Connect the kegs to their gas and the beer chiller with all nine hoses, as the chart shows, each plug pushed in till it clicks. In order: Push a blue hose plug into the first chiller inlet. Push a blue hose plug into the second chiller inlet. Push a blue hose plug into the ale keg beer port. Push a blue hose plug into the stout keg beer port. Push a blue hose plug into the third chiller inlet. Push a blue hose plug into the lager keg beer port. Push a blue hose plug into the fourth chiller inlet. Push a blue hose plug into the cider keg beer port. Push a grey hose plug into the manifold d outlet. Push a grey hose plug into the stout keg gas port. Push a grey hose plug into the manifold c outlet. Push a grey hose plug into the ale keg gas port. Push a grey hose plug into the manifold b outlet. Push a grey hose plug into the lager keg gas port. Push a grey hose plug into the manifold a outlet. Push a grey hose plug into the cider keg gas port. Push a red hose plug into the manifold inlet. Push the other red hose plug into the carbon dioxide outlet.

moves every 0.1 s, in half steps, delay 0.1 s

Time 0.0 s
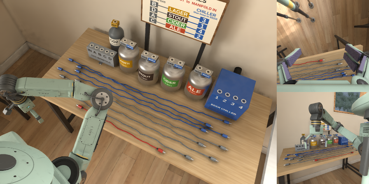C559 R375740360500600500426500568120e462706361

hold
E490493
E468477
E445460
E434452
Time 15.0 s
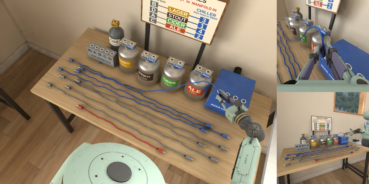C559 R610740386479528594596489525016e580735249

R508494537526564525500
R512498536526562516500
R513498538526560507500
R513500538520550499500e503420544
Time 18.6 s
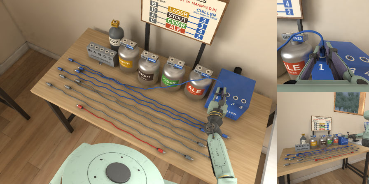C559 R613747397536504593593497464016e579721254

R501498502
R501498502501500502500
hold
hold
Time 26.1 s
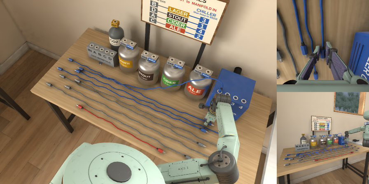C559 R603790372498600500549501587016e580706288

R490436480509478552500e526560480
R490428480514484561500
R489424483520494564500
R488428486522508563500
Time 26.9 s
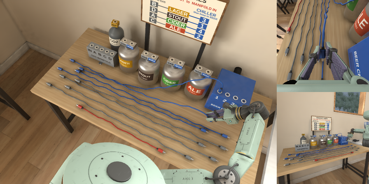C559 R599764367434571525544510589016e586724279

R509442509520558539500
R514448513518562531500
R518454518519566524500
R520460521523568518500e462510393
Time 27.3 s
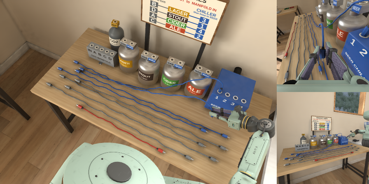C559 R602751370437545564576515564016e582729258

R523466522524568512500
R524472524527570508500
R524474524529568503500
R525476523531566499500
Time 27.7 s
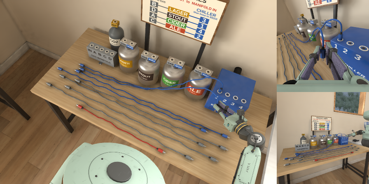C559 R606745374467530590594514530016e576731243

R526480525533566494500
R528484528534566491500
R529484530532564488500
R532488535524562485500e524494537
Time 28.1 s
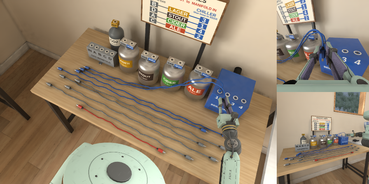C559 R611741379512508599599509487016e571735234

R539490545509560486500e536442574
R543496552495550491500e536404594
R542500555485534497500e525396595
R533502546485518501500e511416573
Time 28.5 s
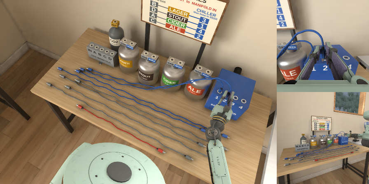C559 R620740390552498585585502448016e578722251

R517500525490506503500e502450542
R505498509496502502500e498480514
hold
hold
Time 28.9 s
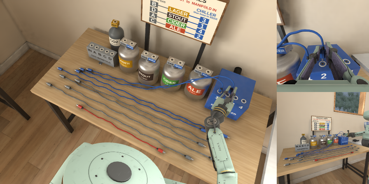C559 R623740394557504582582500443016e578716256

R496504497503500496500
R493510495505500493500
R495512496
R497512499
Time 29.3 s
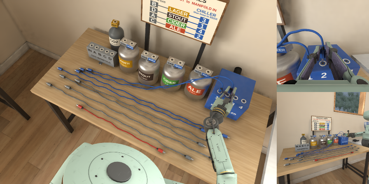C559 R623741394557502582582499443016e579719256

R500514500
R500520500
R500528500498500501500
R498534501496500505500
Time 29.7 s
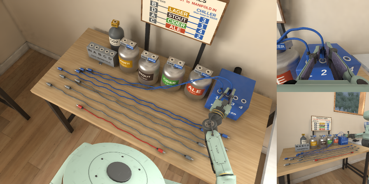C559 R623743393557500582582499443016e580723255

R498536501
R498534501494500505500
R498536501
R497530499492498506500
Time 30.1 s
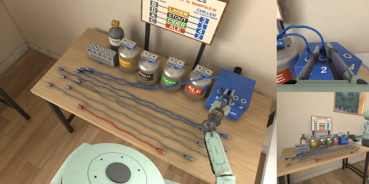C559 R623747393557501582582498443016e581725256

R498530501493498508500
R498528501495498507500
R498520501498500505500
R498512501497500504500
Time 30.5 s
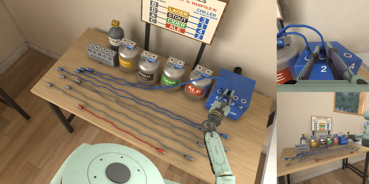C559 R623747393557501582582498443016e581725256

R498504501499500503500
R498498501501498502500
hold
hold
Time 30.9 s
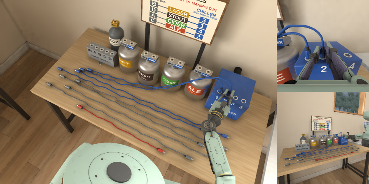C559 R623747393557500582582499443016e581726255

R498498501500500500512
hold
hold
hold
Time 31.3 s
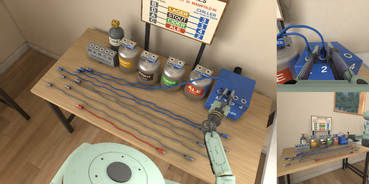C559 R622746394557500582582499443027e581725255

R495500496501502502500
R475496477503508505500
R451492458505516513500
R430490453509528529500
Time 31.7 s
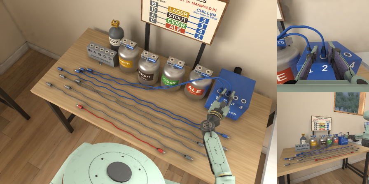C559 R620746392558501581581501442028e580724254

R414488461513534543500
R402488472513536552500
R399488483513534554500e519496553
R391490498508528554500e527508574
